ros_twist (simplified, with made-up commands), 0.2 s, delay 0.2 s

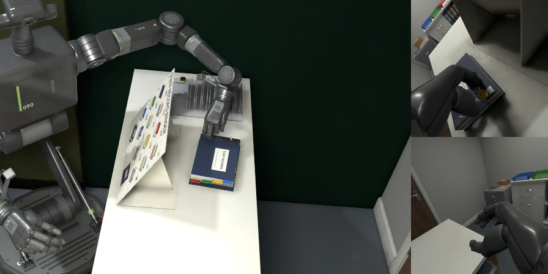R 589 -206 201, 46 71 -53, 89 -35 29, 35, tips 15 22 124, 24 72 125, 7 72 125, -10 40 66, -21 39 60. L 390 500 56, 0 0 -100, -48 88 0, 16, tips 15 -31 124, 24 -63 125, 6 -62 125, -10 -41 58, -21 -40 53. Base. Camera 1427 -524 1383, -53 51 -68, 63 77 9

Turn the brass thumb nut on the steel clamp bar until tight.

right_twist: {linear: {x: 0.000, y: 0.000, z: 0.000}, angular: {x: 0.00, y: 0.00, z: 0.00}}
right_gripper: {position: 0.035}
right_thumb: {thumb_x: 0.000, thumb_y: 0.000, thumb_z: 0.000}
right_index: {index_x: 0.000, index_y: 0.000, index_z: 0.000}
right_middle: {middle_x: 0.000, middle_y: 0.000, middle_z: 0.000}
right_ring: {ring_x: 0.000, ring_y: 0.000, ring_z: 0.000}
right_little: {little_x: 0.000, little_y: 0.000, little_z: 0.000}
left_twist: {linear: {x: 0.000, y: 0.000, z: 0.000}, angular: {x: -0.01, y: 0.01, z: -0.99}}
left_gripper: {position: 0.002}
left_thumb: {thumb_x: -0.002, thumb_y: 0.005, thumb_z: 0.004}
left_index: {index_x: 0.000, index_y: 0.000, index_z: 0.000}
left_middle: {middle_x: 0.000, middle_y: 0.000, middle_z: 0.000}
left_ring: {ring_x: -0.005, ring_y: -0.004, ring_z: -0.003}
left_little: {little_x: -0.001, little_y: -0.003, little_z: -0.005}
cmd_vel: {linear: {x: 0.000, y: 0.000}, angular: {z: 0.00}}
